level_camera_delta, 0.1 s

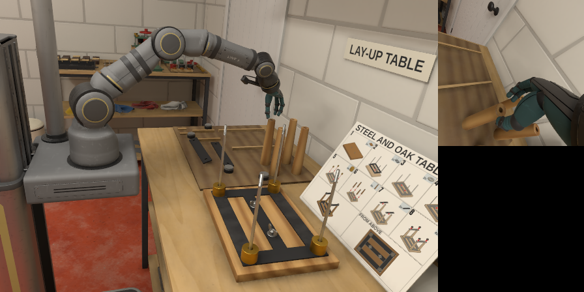R 226 361 1149, 4 100 0, 69 -3 72, 42, tips 12 13 104, 20 67 106, 5 67 105. Base. Camera 571, 4 40 92, 100 -9 0

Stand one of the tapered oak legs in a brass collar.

R501524498500500500501t500501500i500500500m500499500
